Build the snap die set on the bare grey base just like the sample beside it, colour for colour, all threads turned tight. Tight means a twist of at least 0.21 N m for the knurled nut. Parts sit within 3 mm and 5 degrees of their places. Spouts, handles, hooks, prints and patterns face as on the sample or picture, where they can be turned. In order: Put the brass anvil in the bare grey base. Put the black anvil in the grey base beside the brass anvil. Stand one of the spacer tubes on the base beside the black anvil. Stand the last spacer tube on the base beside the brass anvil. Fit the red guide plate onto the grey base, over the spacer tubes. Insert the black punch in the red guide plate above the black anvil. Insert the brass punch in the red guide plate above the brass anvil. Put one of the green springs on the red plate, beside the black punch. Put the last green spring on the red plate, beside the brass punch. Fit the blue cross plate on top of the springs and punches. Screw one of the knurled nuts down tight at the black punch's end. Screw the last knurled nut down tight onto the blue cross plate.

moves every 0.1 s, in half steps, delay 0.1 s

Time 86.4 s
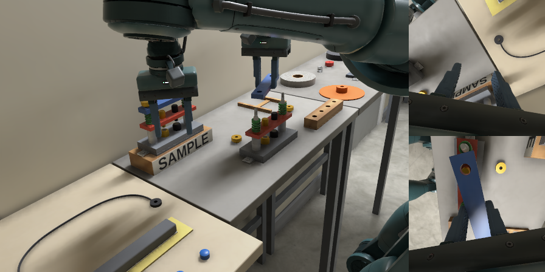C527 R532576464500600500411500546029e591506510 L478581412500600499400500493052e487507340

R505504461500538500500
R501518483500518500500
R502516496
R500504500
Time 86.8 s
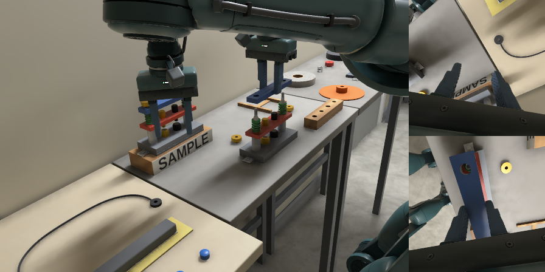C527 R533578457500600500425500566029e587505506 L478581412500600499400500493052e487507340

hold
hold
R499510501
R499522501499500501500
R500524500
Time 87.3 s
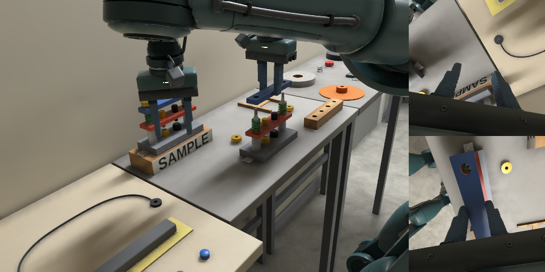C527 R533579457500600500425500566029e587505506 L478581412500600499400500493052e487507340

R500522500
R500522500
R500524500
R500524500
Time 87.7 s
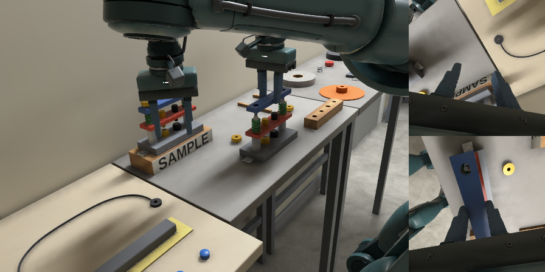C527 R533584457499600499425500566029e586508507 L478581412500600499400500493052e487507340

R500520500
R500514500
R500510500
hold
